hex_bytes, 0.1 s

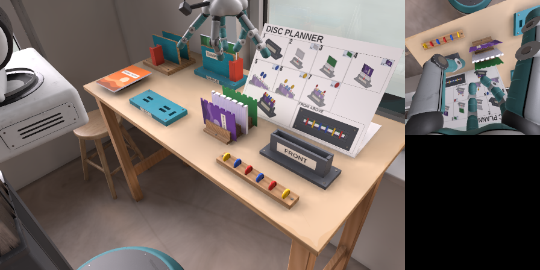R 33 290 713, 0 100 0, 47 0 88, 43, tips 0 -36 146, 113 -37 129, 15 21 146, -15 21 147, -113 -37 129. Camera 1395, -6 61 79, 99 10 0

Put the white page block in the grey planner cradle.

8638A27F78088088D9CE580082D8008008008007F57E48038107E8800800800800
